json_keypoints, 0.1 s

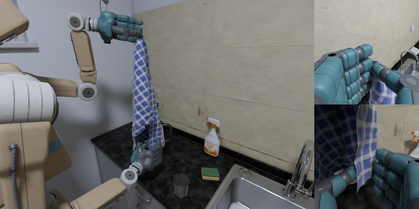R 524 -189 994, 97 23 0, 23 -97 0, 34, tips 0 -31 180, 43 28 183, 14 28 183, -14 28 183, -43 28 183. L 543 -107 1601, 69 -70 -17, -72 -65 -26, 0, tips 0 22 176, 43 2 181, 14 2 181, -14 2 181, -43 2 181. Camera -59 -652 1515, 76 55 -34, 58 -81 -3
{"right": {"points": [406.7, -215.9, 993.5, 517.5, -162.6, 993.9, 529.6, -214.9, 993.7], "thumb": [0.0, -31.4, 180.0], "index": [42.7, 28.1, 183.2], "middle": [14.2, 28.1, 183.2], "ring": [-14.2, 28.1, 183.2], "little": [-42.7, 28.1, 183.2]}, "left": {"points": [460.3, -22.7, 1620.8, 536.2, -113.3, 1598.1, 550.6, -100.4, 1603.2], "thumb": [0.0, 22.5, 176.4], "index": [42.7, 1.6, 181.4], "middle": [14.2, 1.6, 181.4], "ring": [-14.2, 1.5, 181.4], "little": [-42.7, 1.6, 181.3]}}

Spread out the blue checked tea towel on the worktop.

{"right": {"points": [406.4, -215.8, 993.6, 518.1, -166.1, 994.0, 528.6, -211.3, 993.8], "thumb": [0.0, -28.1, 180.0], "index": [42.7, 24.1, 183.2], "middle": [14.2, 24.1, 183.2], "ring": [-14.2, 24.1, 183.2], "little": [-42.7, 24.1, 183.2]}, "left": {"points": [459.9, -22.6, 1621.0, 535.9, -113.2, 1598.3, 550.3, -100.3, 1603.4], "thumb": [0.0, 7.3, 170.4], "index": [42.7, 7.6, 178.4], "middle": [14.2, 7.6, 178.4], "ring": [-14.2, 7.5, 178.4], "little": [-42.7, 7.6, 178.4]}}
